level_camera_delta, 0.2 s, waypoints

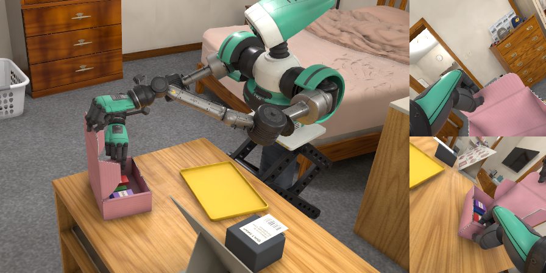R -217 856 1296, 4 96 -28, 20 -28 -94, 0, tips 14 36 124, 17 55 124, 6 48 63, -10 43 56, -22 42 51. L -274 638 1143, -48 85 -21, 77 53 36, 0, tips 15 -36 124, 17 -51 125, 6 -43 70, -10 -40 62, -21 -40 56. Base. Camera 1717, 3 49 87, 100 -7 0

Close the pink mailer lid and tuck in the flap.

R502528501503500497500t503515494i501487495m500497502r500500500l501499501 L510505505494499511500t501486495i502512495m500500497r500500497l500500498 B500500500
